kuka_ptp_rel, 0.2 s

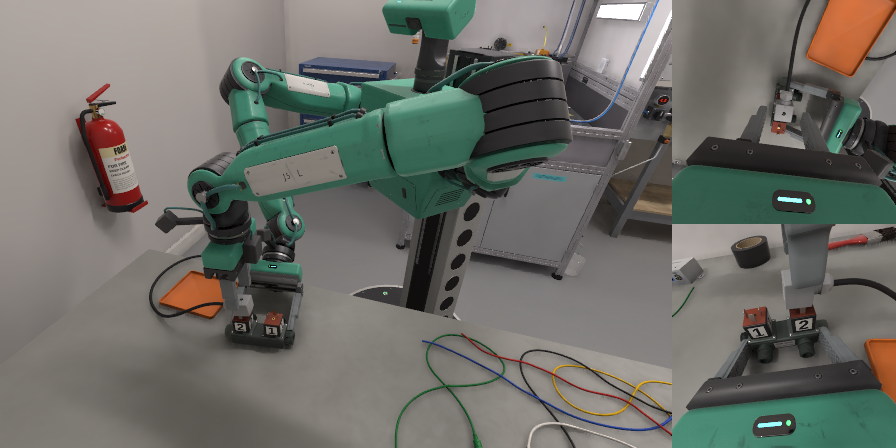R joints 107 -5 -132 98 -2 -33 -50, 581 222 21, 52 72 -46, 81 -58 0, 100. L joints -55 146 48 96 119 -68 10, 618 224 118, 0 -1 -100, -58 -81 1, 50. Torso joints 530. Camera 699 699 547, -42 -74 -53, -88 48 3

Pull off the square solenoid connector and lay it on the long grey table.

R: GRIP(89.5)
L: GRIP(54.9)
